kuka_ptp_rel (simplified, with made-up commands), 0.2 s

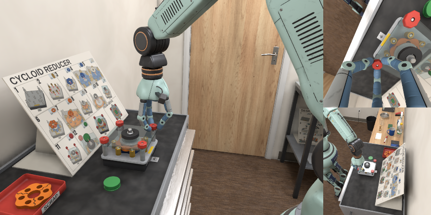R joints 29 19 103 3 53 -33, 411 -226 1050, -1 0 -100, 100 4 -1, 23, tips 0 -19 147, 17 10 147, -17 10 147. Torso joints 304. Base. Camera 222 431 1380, 22 -90 -37, -97 -24 0

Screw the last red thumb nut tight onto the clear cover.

GRIP(4.5)
SET_thumb({thumb_x 0.0, thumb_y 14.8, thumb_z -8.0})
SET_index({index_x -18.4, index_y -10.8, index_z -11.8})
SET_middle({middle_x 18.5, middle_y -10.4, middle_z -11.2})
